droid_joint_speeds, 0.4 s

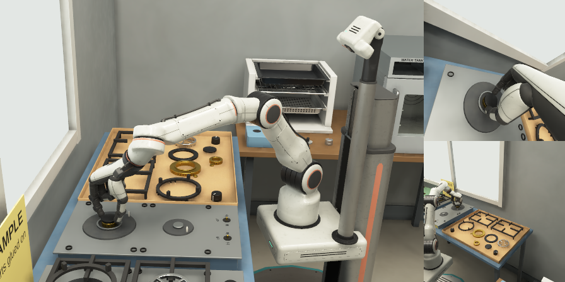R joints -29 32 65 -61 86 52, 731 236 887, 0 0 -100, 76 -64 0, 24, tips 21 35 176, 21 97 178, 9 64 89, -14 61 79, -31 60 72. Torso joints 289. Base. Camera 693 1607 1676, -17 -91 -38, -98 17 3

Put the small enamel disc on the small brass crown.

[0.00, 0.00, 0.02, 0.00, -0.03, 0.03, 0.94, 0.000, 0.000, 0.000, 0.000, 0.000, 0.000, 0.000, 0.000, 0.000, 0.000, 0.000, 0.000, 0.000, 0.000, 0.000, 0.000, 0.000, 0.000, 0.000]
